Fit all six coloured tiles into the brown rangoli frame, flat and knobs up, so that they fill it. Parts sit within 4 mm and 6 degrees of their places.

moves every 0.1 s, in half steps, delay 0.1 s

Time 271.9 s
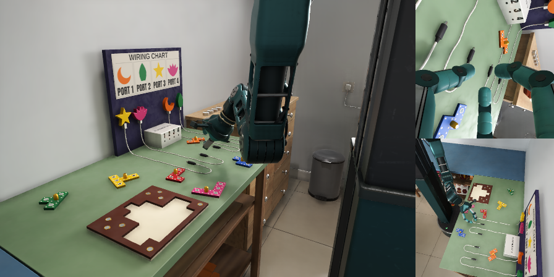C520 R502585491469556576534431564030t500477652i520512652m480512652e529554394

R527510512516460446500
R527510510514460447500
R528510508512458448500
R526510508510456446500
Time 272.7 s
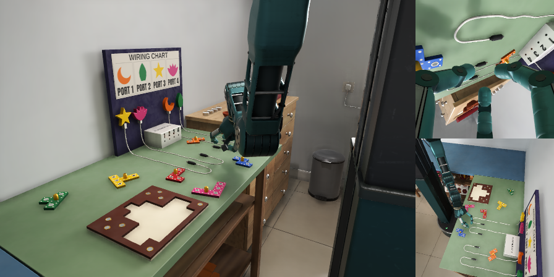C520 R515590495470569566437434540030t500477652i520512652m480512652e527552400

R523510505499452452500
R523508505497452453500
R523508505496450455500
R521508506492448456500
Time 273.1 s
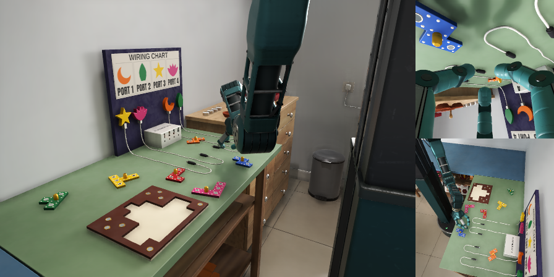C520 R520592496474580554408463511030t500477652i520512652m480512652e527551402

R520510504489448460500
R520508504487446462500
R520508504486446465500
R520508502485446467500
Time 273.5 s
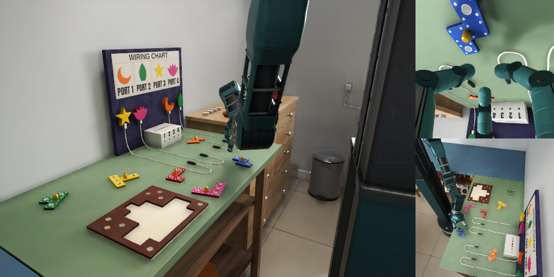C520 R525594496481591537404491474030t500477652i520512652m480512652e526550406

R518508503482446470500
R518508503480446473500
R518510503479446475500
R515510501480450479500
